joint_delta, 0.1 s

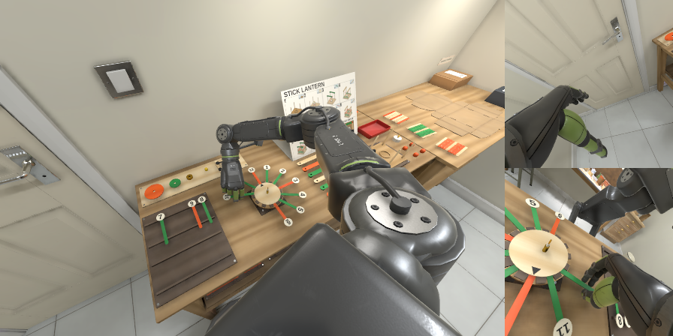R joints 73 47 -95 74 119 -90 -129, 408 -263 31, -2 9 -100, -86 50 6, 10, tips 13 34 124, 24 58 125, 5 58 125, -10 42 56, -22 42 51. L joints -24 73 69 114 86 -100 8, 324 493 344, 0 0 -100, -100 0 0, 96, tips 15 12 123, 21 -106 124, 4 -106 125, -13 -107 122, -28 -104 102. Torso joints 444. Base. Head -41 48. Camera 81 -51 606, 50 -44 -74, -66 -75 0

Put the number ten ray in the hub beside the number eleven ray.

R500499500500500500501516t502492500i500509500m500509500r500500504l501498503 L500500500499500501499500 B500500500
